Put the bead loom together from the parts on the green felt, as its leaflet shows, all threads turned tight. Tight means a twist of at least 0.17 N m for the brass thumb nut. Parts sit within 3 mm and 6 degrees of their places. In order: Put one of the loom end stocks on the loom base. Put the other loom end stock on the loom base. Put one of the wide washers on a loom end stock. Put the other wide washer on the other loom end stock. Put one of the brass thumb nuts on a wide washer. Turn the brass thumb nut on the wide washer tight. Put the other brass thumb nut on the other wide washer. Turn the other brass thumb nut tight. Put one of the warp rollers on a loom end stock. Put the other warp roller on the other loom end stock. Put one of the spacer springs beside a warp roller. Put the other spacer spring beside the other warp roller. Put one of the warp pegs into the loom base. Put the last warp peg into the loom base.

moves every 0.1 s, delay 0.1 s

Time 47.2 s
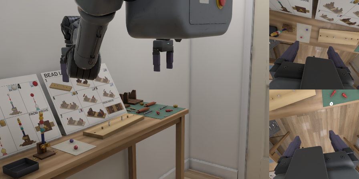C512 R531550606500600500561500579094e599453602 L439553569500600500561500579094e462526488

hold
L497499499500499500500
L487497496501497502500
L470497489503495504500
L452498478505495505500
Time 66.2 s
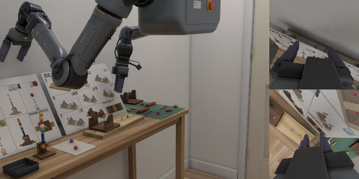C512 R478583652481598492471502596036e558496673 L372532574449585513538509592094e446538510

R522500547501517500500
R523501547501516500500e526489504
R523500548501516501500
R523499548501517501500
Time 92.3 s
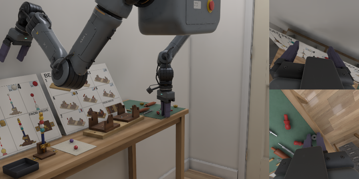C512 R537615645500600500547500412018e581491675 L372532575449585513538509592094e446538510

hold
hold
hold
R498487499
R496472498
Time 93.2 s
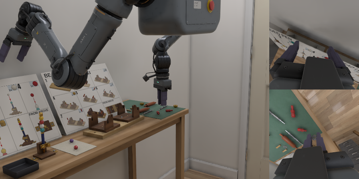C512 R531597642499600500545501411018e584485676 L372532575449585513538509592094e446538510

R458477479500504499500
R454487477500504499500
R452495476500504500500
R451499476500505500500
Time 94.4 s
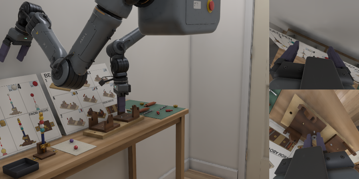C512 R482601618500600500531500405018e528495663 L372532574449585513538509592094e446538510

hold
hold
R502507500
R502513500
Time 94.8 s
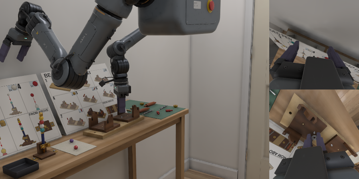C512 R482601618500600500531500405018e528495663 L372532575449585513538509592094e446538510

R502513499499500500500
R501510500
R500508501
R500507500
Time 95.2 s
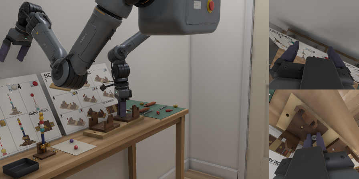C512 R483607618500600499531499405018e528499662 L372532575449585513538509592094e446538510

R500505499
R500502500
hold
hold
R500500500500500500510
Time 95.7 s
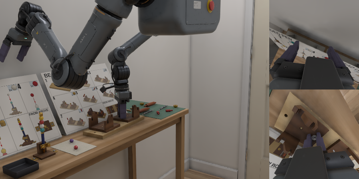C512 R483608618500600499531499405018e528499661 L372532575449585513538509592094e446538510

hold
hold
hold
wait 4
R500486501
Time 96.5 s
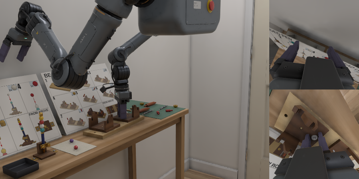C512 R483608618500600499531499405028e528499661 L372532575449585513538509592094e446538510

R500471503500499500500
R501461508500497500500
R504456512500495500496
R505454518500493500500
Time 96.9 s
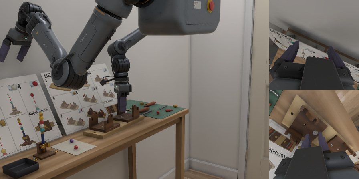C512 R483597620500600499533500406028e530493665 L372532574449585513538509592094e446538510

R506456525500490499500
R507464534500487499500
R509474541500484499500e527475514
R510485545500483500500e529480512
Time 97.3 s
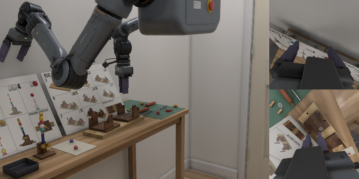C512 R486577633500600500550500413024e542478673 L372532575449585513538509592094e446537510

R510493546500482500500
R510500545500482500500
R511505545500482500500
R511513545500482500500
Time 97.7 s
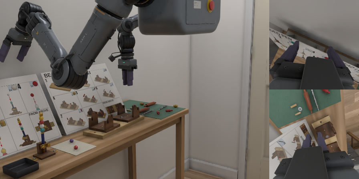C512 R490574651500600499569500427024e551474676 L372532575449585513538509592094e446537510

R510522543501483500500
R508533535501486500500
R506540527500489500500
R504543518500492500500
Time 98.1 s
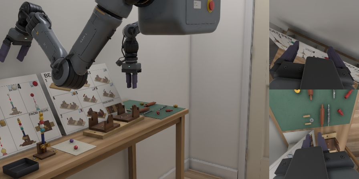C512 R494584669500600500585500447024e557476677 L372532575449585513538509592094e446537510

R502541512501495500500e489518495
R501535506501497501500e490515496
R501527503
R501514501
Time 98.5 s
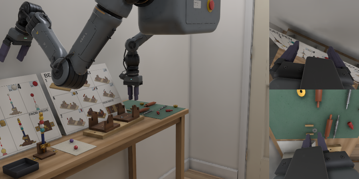C512 R496603675500600500589500455024e552486675 L372532574449585513538509592094e446538510

R499504500500500500500
R499500500
hold
hold
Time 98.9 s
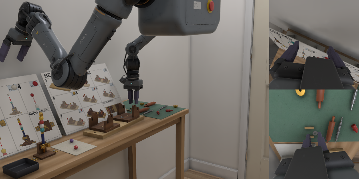C512 R496605675500600500589500455024e551486675 L372532575449585513538509592094e446538510

hold
R506495495500507500500
R512491490500513500500
R514491490500516500500
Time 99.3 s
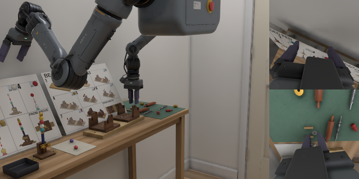C512 R497604674500600500587500451024e553486675 L372532575449585513538509592094e446538510

R512492490500518500500
R509494492500518500500
R508496494500518500500
R506497495500518500500
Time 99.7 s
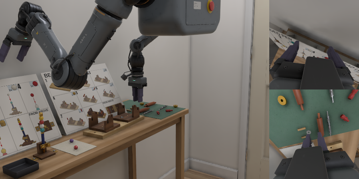C512 R502601670500600500571500430024e560485676 L372532575449585513538509592094e446538510

R504497496500517500500
R502498497500518500500
R501499498499518500500
R501500499499517500500
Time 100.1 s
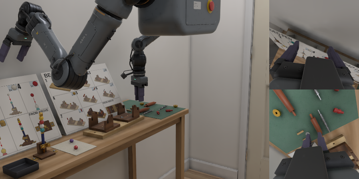C512 R504599668500600500549500413024e563486677 L372532575449585513538509592094e446538510

R500501500500518500500
R499501500500518500500
R497501500500517500500
R496502502500518500500
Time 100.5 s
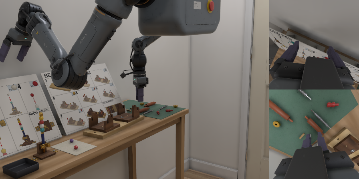C512 R504600668500600500521500402024e564488676 L372532574449585513538509592094e446538510

R495503503500518500500
R492505506500518500500
R489507508500517500500
R488510508500515500500
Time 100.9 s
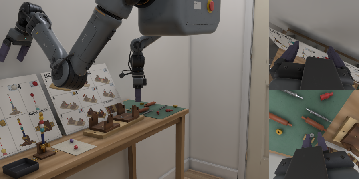C512 R502601670500600500496500400024e562490676 L372532574449585513538509592094e446538510

R489511507500511500500
R494508504500506500500
hold
hold
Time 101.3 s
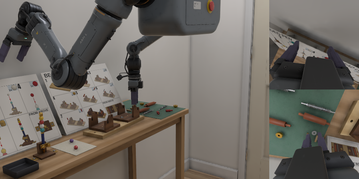C512 R497605672500600499479499402024e558493674 L372532574449585513538509592094e446538510

hold
R499507501501500500500e495502498
R500515501e492505497
R500517500
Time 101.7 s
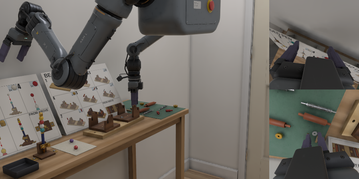C512 R497609673500600500479500402024e556494674 L372532575449585513538509592094e446537510

R500515500
R500513500
R500512500
R500507500
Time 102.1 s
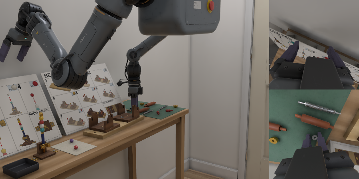C512 R497614673500600500479500402023e554497672 L372532575449585513538509592094e446537510

R500507500500500500477
hold
hold
hold
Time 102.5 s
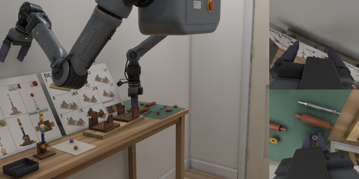C512 R497614673500600501479501402023e554497672 L372532575449585513538509592094e446538510

hold
hold
R498507488
hold
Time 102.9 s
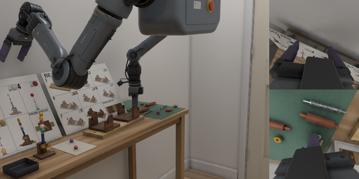C512 R498614676501600503478503402000e554497672 L372532575449585513538508592094e446538510

hold
hold
R498507488497499501524
hold
hold
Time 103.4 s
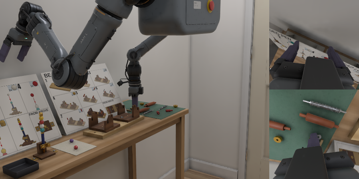C512 R498614676500600504478504402000e554497672 L372532575449585513538508592094e446538510

hold
hold
hold
hold
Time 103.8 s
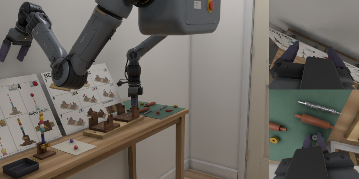C512 R497614673500600502479502402023e554497672 L372532574449585513538509592094e446538510

hold
hold
hold
R500496500
R501486500
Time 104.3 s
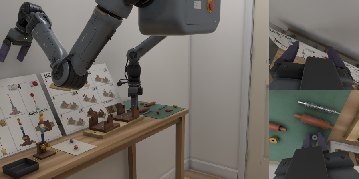C512 R497614672500600502479502402024e554497672 L372532575449585513538509592094e446538510

R500478501
R500479500499500500500
R499488499
hold
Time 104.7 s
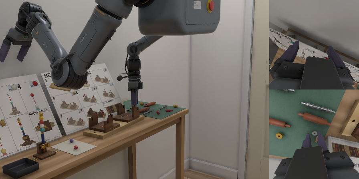C512 R497605673500600501479500402024e557493674 L372532575449585513538509592094e446538510

R500500500
hold
R501499499500499500500
R506495495500493500500
R511491492500487500500
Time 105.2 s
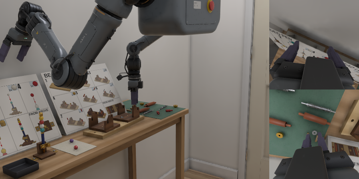C512 R497605672500600500479500402024e558492674 L372532575449585513538509592094e446538510

R512490493500484500500
R510491494500482500500
R508493495500482499500
R507495495500482499500
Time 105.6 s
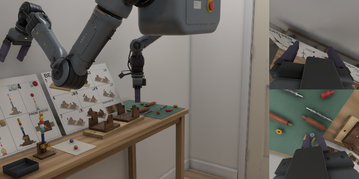C512 R502601669499600500503500400024e562489676 L372532575449585513538509592094e446538510

R505496497500482500500
R504497498499482500500
R502498499499483500500
R500499500500483500500
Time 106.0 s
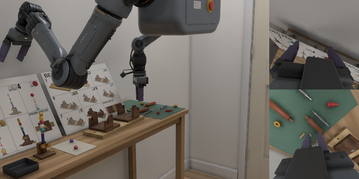C512 R505599668500600500530500405024e564487676 L372532575449585513538509592094e446538510

R499500501500482500500
R499501501500482500500e495496500
R499501502500482500500
R497501503500482500500
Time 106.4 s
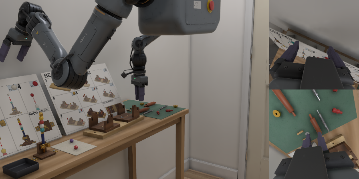C512 R504599668500600500555500416024e563485677 L372532575449585513538509592094e446537510

R496502504500483500500
R494503505500483500500
R490505508500482500500
R486507511500483500500
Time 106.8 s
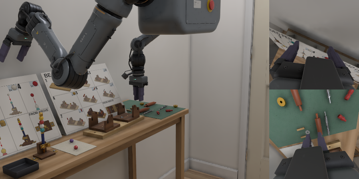C512 R503600670500600500575500434024e560485676 L372532575449585513538509592094e446537510

R486509511500486500500
R488511509500489500500
R493508505500493500500
hold
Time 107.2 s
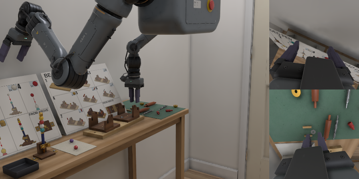C512 R496604675500600500589500454024e552486675 L372532574449585513538509592094e446537510

hold
hold
R506496496500507500500
R511492491500514500500
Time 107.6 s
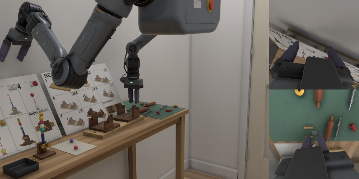C512 R496604674500600500589500453024e552486675 L372532575449585513538509592094e446537510

R513492490500517500500
R510493491500517500500
R508494493500518500500
R507495494500518500500
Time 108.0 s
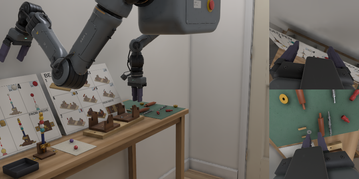C512 R502601670500600500574500433024e559486676 L372532575449585513538509592094e446537510

R506496495500517500500
R504497496500517500500e504498501
R503498496500518500500
R502498497500518500500
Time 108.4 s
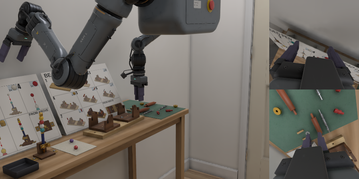C512 R504599668500600500553500415024e562485676 L372532574449585513538509592094e446537510

R502499498500517500500
R500500499500517500500
R500500499500517500500
R499500499500518500500
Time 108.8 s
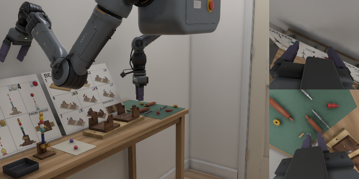C512 R504599668500600500528500404024e564486676 L372532575449585513538509592094e446537510

R499501499500518500500
R499501500500517500500
R498501501500517500500
R497501502500517500500
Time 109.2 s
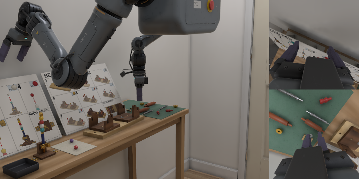C512 R504599667500600500501500400024e564488676 L372532574449585513538509592094e446537510

R495502502500517500500
R493503503500518500500
R491505505500518500500
R489507508500517500500
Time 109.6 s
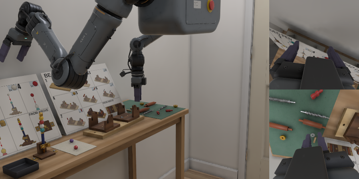C512 R501600669500600500474500403024e563490676 L372532574449585513538509592094e446537510

R489510508500514500500
R491511506500512500500
R495507503
R498502501500502500500
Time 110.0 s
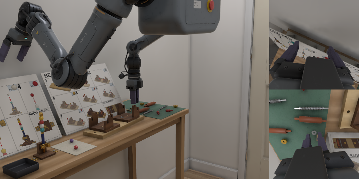C512 R497604672500600500455500411024e559493674 L372532574449585513538509592094e446537510

hold
R500500500
R501500500500498500510
R507496496500492500500
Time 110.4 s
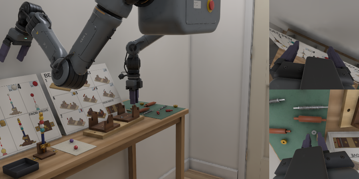C512 R497604672500600500455500411024e558494674 L372532574449585513538509592094e446537510

R511493492500486500500
R512493492500483500500e510490504
R510494493500481500500e508489504
R508495495500481500500
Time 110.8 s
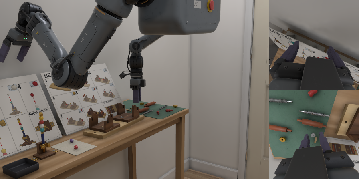C512 R501602669500600500475500403034e561491675 L372532574449585513538509592094e446537510

R507496496500481500500
R505497497500482500500
R503498498500482500500
R501499499500481500500
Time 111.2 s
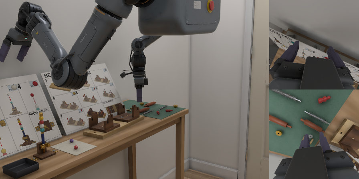C512 R504600667500600500507500400034e564488676 L372532575449585513538509592094e446538510

R501499500500481500500
R501500500500481500500
R499500501500481500500
R497501502500481500500
